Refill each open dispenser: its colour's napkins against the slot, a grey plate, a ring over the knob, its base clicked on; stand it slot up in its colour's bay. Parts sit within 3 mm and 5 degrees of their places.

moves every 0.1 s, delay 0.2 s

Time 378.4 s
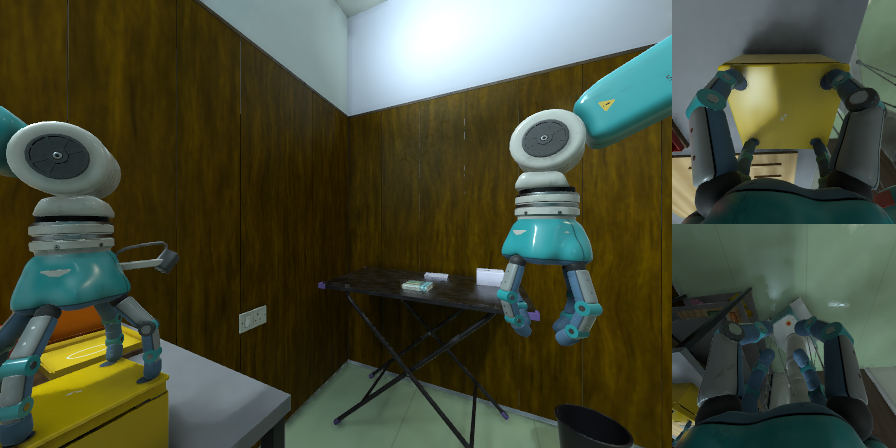C500 R562531326497600498514498401036t500475623i525500623m500525623r475500623e608447278 L436539314504600496596497526108t500561624i559500624m500440624r440500624e379462275 E500500

hold
L500499499t500501500i502500500m500499500r498500500
L500496499t500505500i506500500m500494500r493500500
R500499499 L500494498501498500500t500510499i512500499m500488499r488500499
L499493499501496500500t500510499i513500498m500487498r487500498
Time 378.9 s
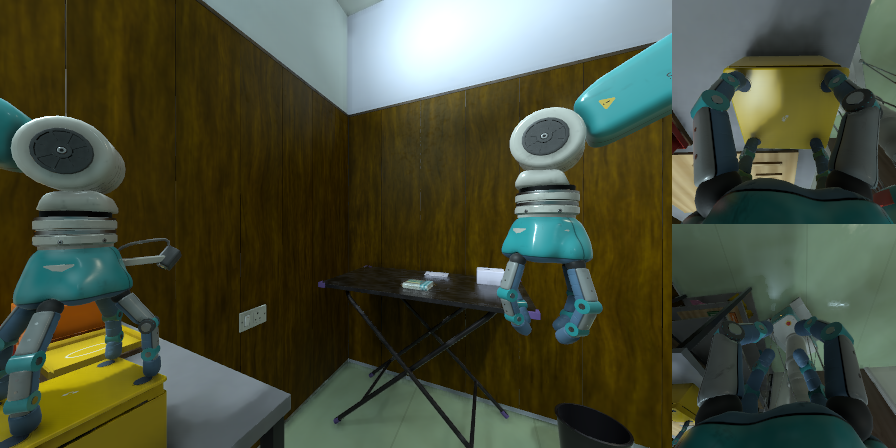C500 R561531326497600498514499401036t500475623i525500623m500525623r475500623e608447278 L436539313502600497596499526107t500561624i559500625m500441625r442500625e379462275 E500500

L499494499501491501500
L500496499501485501500r496500499
L500497499501482501500
L500498499501481501500
L500498498500481501500
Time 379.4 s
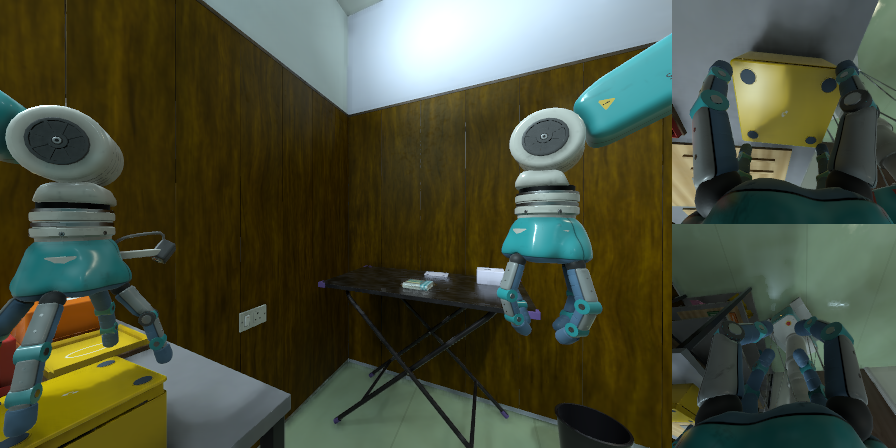C500 R561531326497600498514499401036t500475623i525500623m500525623r475500623e608447278 L436537313501600499592499539126t500573623i572500623m500428623r428500623e379460275 E500500

L501498498500481501500e501495500
L501498498500481501500
L500498498501481501500
L500499498501481500500
L500498499500481500500
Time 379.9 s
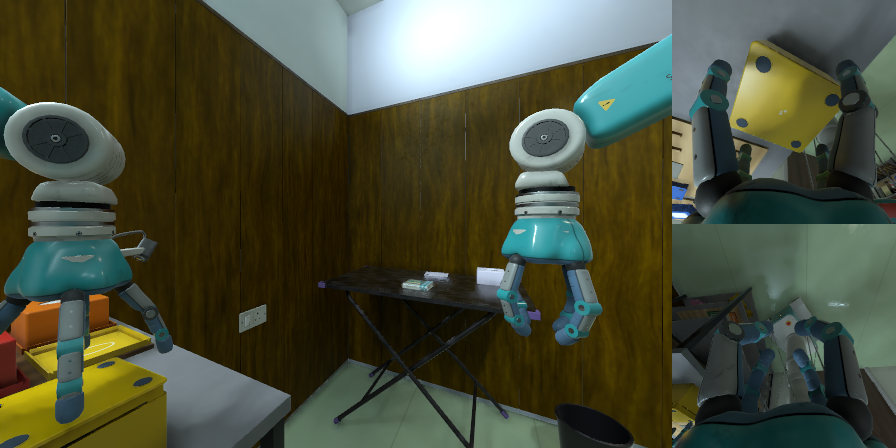C500 R561531326497600498514499401036t500475623i525500623m500525623r475500623e608447278 L436537313500600500572500569126t500573623i573500623m500427623r427500623e380459275 E500500

L499498500499485499500
L499500500497492495500
L499502499495496491500
L498503500494499489500
L498504500495500491500
